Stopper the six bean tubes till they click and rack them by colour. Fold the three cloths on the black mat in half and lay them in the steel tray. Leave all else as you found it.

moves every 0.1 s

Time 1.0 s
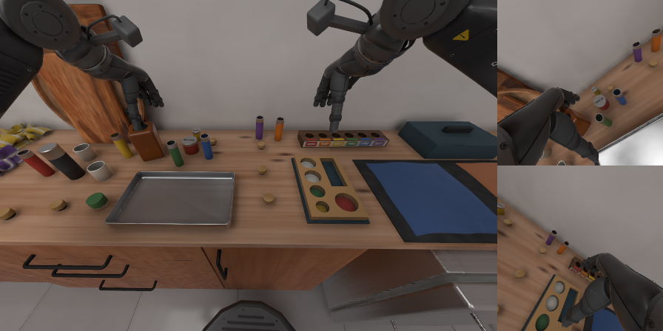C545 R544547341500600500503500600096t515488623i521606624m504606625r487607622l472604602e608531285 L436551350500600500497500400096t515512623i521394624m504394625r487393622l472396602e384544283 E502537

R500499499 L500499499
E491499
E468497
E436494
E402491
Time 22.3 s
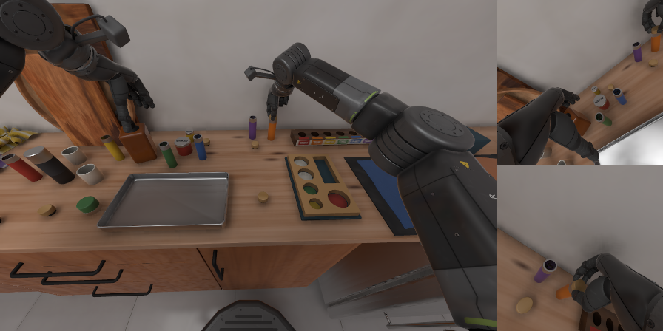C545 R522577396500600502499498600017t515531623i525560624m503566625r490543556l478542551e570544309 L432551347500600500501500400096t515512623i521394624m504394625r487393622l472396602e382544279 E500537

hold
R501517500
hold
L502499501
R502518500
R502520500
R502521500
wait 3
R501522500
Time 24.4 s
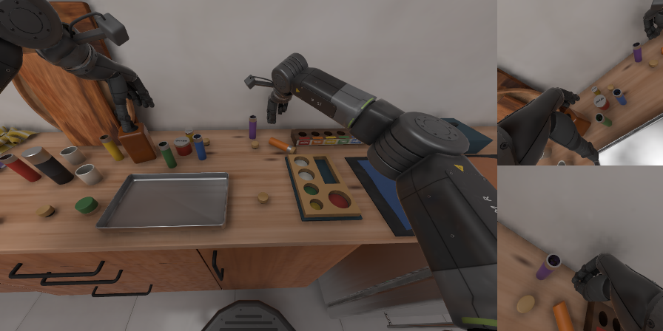C545 R522583395500600500499500600000t517549622i525555627m506547623r490540566l479539560e571546308 L432551347500600500501500400096t515512623i521394624m504394625r487393622l472396602e382544278 E500537

Rt499498501i498495498m500502502r500500497l501500497
Ri499495498r500500497 L501498498
Rt499497501m500503502r500501498l500501498
Ri499495499r500501498
hold
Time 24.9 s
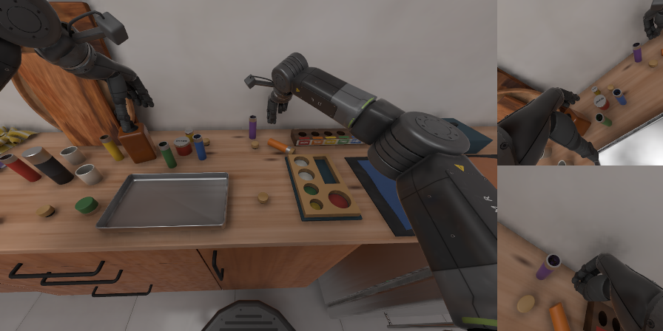C545 R522583395500600500499500600000t517549622i525555627m505546623r490541561l479540556e571546308 L432550347500600500501500400096t515512623i521394624m504394625r487393622l472396602e382544278 E500537

hold
Rt498497500i499496498l500500499
R500499498500501500500t498494501i499499499m500506503
R499499496500503500500t498483502i500508500m500516504r500500502l500500502
R496499494500506500500t498472502i500518500m500526503r499500503l501499504
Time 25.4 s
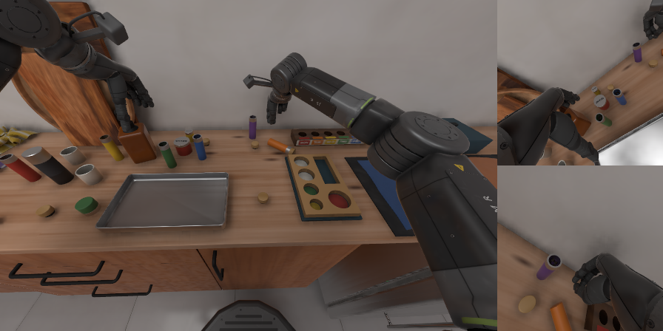C545 R522583394500600500502500600004t516539623i525559626m505556626r490541562l478540556e570546308 L432550347500600500501500400096t515512623i521394624m504394625r487393622l472396602e382544278 E500537

R494499491500508500500t498471501i500521499m500526501
R491499489501510500500t499483500i500514499r500500502l500500502
R490500488501512500500t500493500i499506500r500500502l500500501
R489501487500513500500
R490501488500513500500r500499501
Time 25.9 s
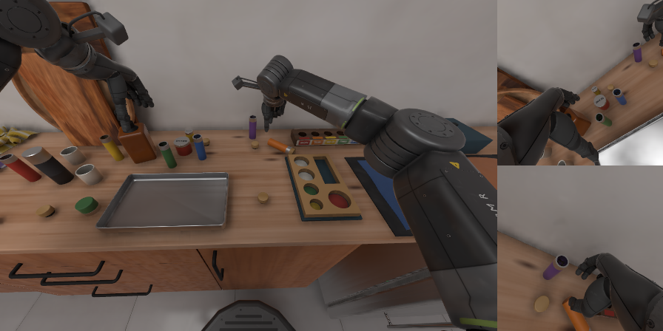C545 R517583389500600500520500598045t515517624i524577626m505577626r490541565l479539559e568545308 L432550347500600500501500400096t515512623i521394624m504394625r487393622l472396602e382544278 E500537

R490501488500512500500t500501501i500499500m501500500
R491501489500512500500i500499499
R491502489500511500500
R492503490500511500500
R492503490500511500500
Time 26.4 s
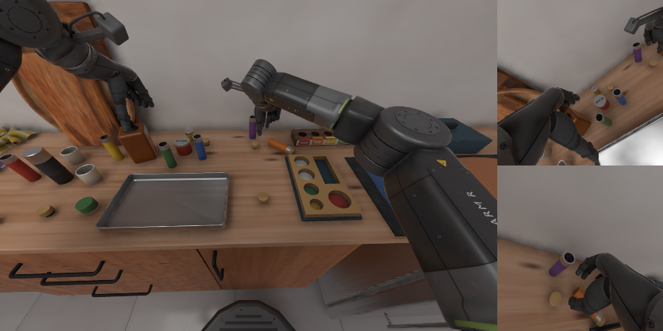C545 R512584385500600501539499592044t515518625i524576625m506576626r490540566l479539559e563544309 L432550347500600500501500400096t515512623i521394624m504394625r487393622l472396602e382544278 E500537

R492503491500510500500
R493503492500509500500
R494504493500509500500
R495505494500509500500
R495506494500508500500
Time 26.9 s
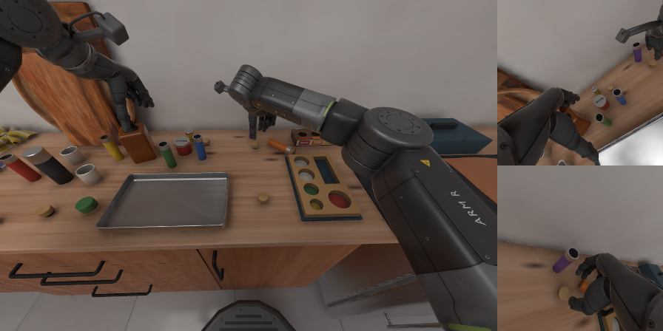C545 R508587382500600501553499585044t515518625i524576625m506576626r490540566l479539559e557544309 L432550347500600500501500400096t515512623i521394624m504394625r487393622l472396602e382544278 E500537

R495509494499508500500
R495514495499507500500
R496517496500506500500
R499516497
R500514498
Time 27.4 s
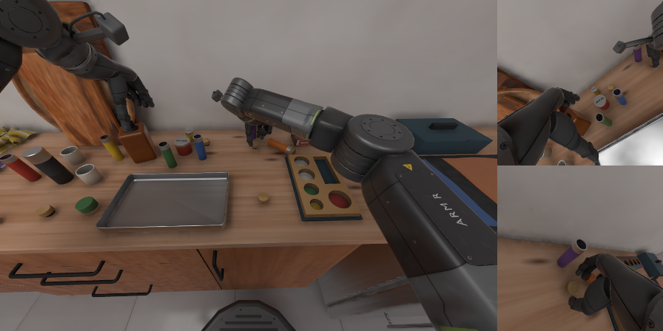C545 R506594380500600500561500579044t515518625i524576625m506576626r490540566l479539559e553548309 L432550347500600500501500400096t515512623i521394624m504394625r487393622l472396602e382544278 E500537

R501511499
R501508499
R501506499
R501504499
hold
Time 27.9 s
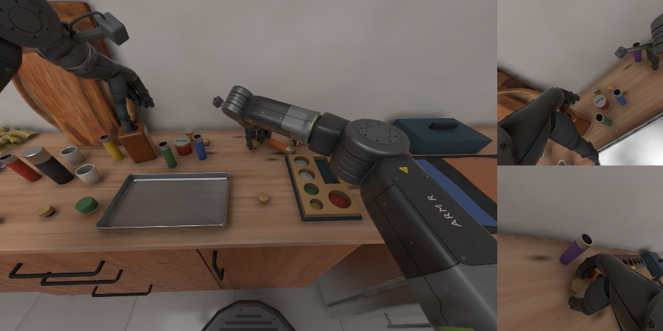C545 R506598380501600500561499579044t515518625i524576625m506576626r490540566l479539559e553550310 L432550347500600500501500400096t515512623i521394624m504394625r487393622l472396602e382544278 E500537

hold
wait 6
Rt500506499i500496500m500494499
hold
Rt500505500i500496500m500495500
Rt500503500i500496500m500496500
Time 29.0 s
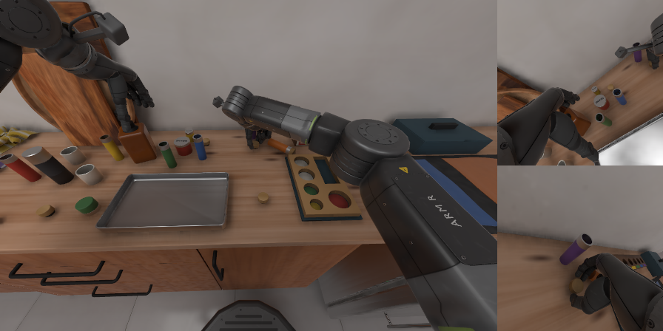C545 R506598380501600500561499579033t515523624i524572625m506570625r490540566l479539559e553550310 L432550347500600500501500400096t515512623i521394624m504394625r487393622l472396602e382544278 E500537

Rt500503500i500496500m500496500
Rt500504500i500496500m500495500
Rt500504500i500496500m500496500
Rt500504500i500496500m500495500
Rt500499500i500496500m500501500
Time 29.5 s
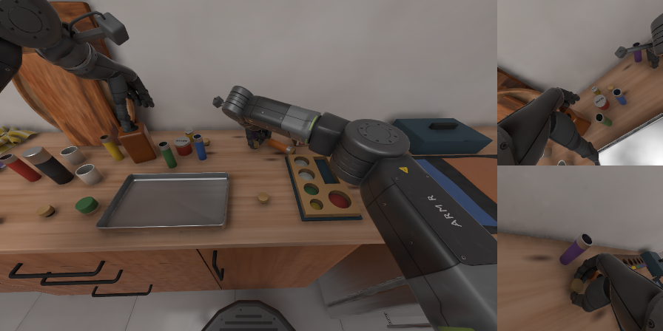C545 R506598380501600500561499579024t515527625i524566625m506565626r490540566l479539559e553550310 L432550347500600500501500400096t515512623i521394624m504394625r487393622l472396602e382544278 E500537

Rt502519495i499492498m500492497r500500499l500500499
Rt505540482i497483493m499482491r500500497l501500498
Rt506545476i497479491m499478489l501500497
Rt505538482i497481493m499481491r500500497
Rt505537481i497480492m498480490r500500497l501501497
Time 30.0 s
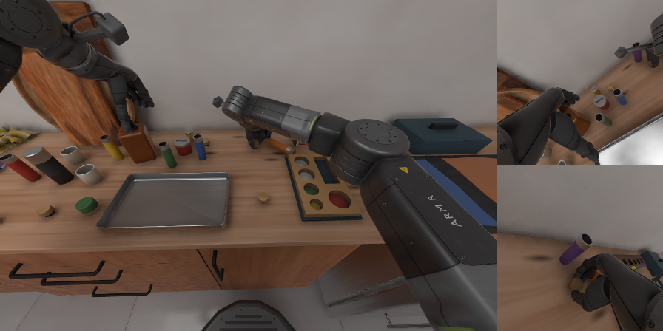C545 R506598380501600500561499579020t515531624i525566625m507565625r490540562l479539556e553550310 L432550347500600500501500400096t515512623i521394624m504394625r487393622l472396602e382544278 E500537

Rt505538481i496479492m497479489r500500497
Rt505539480m499479489r500500497l500500498
Rt505539480i495477491r500501497l500500498
Rt506540478i495476490l500500498
R501495498t506541477i495475490m501479489r500501498l500501498
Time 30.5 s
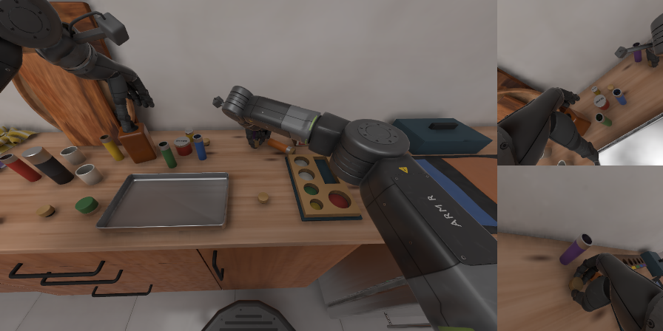C545 R506598380501600500561499579018t515532623i525567625m505563625r490541558l479540553e553550310 L432550347500600500501500400096t515512623i521394624m504394625r487393622l472396602e382544278 E500537

R501491498r500501498
R501485499t505542476i494473489m499478488l500501499
R501481499t505530482i496480492m497487494r500501499l500501499
R501476498500499500500t504525485r499501499l500501499
R501473498500497500500t499485507i504508503m500507505r500499507l501499506
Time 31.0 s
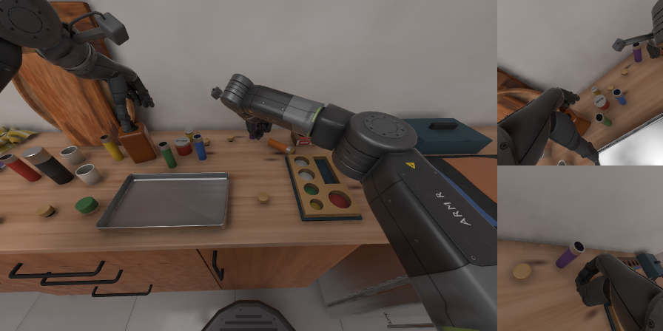C545 R506590380501600500560499580000t516551617i518558623m505550620r490542556l478541551e553546309 L432550347500600500501500400096t515512623i521394624m504394625r487393622l472396602e382544278 E500537

R501472499500496500500t499489507i505503502m501505505r500498510l501498509
R501474500500495501500t499491506i504501501m501503504
R501483500t499499503i501498501m500498502
Rt500503501i500497501m500496501
Ri500496500m500496500
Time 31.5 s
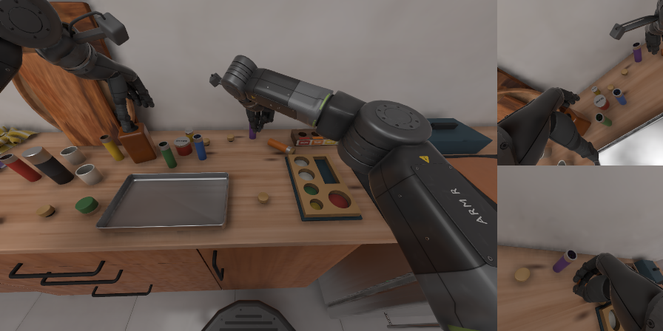C545 R506582380500600500556500583000t515542625i523558626m506553626r490540566l479539560e554542309 L432550347500600500501500400096t515512623i521394624m504394625r487393622l472396602e382544278 E500537

R501499499i500494500
Ri500494500
Rt500503499i500495499
Rt503525488i498489494m499487493r500500498l500500498
Rt503525489i498490495m499488493r500500497l501500497
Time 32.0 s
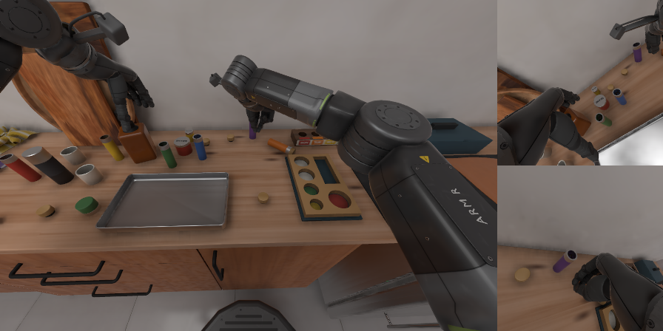C545 R506582380500600500556500583000t516545624i524551624m507550625r490540565l479539559e554542309 L432550347500600500501500400096t515512623i521394624m504394625r487393622l472396602e382544278 E500537

Rt502518492i498494497m499491495r500500498l501500498
R499497499500499500500t501509496i499499499m499498498
R497495499500497500500t500490500i500511501m500513501r500500501l500500501
R493492499500494500500t500474501i501521501m500522501r500500502l500500502
R491490499500492500500t499472501i501521501m500523501
